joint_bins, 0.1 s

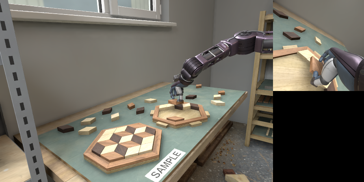R joints 94 4 -115 65 65 -72 107, 630 6 71, 4 6 -100, 83 -55 0, 21, tips 14 16 91, 14 61 92, 5 38 53, -8 35 47, -18 35 43. Torso joints 593. Base. Camera 274 788 359, 58 -77 -26, -80 -59 -5

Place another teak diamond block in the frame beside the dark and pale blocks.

127 127 128 126 127 128 128 17 128 128 128 128 128 128 128 128 128 128 128 128 128 128 128 128 128 128 128
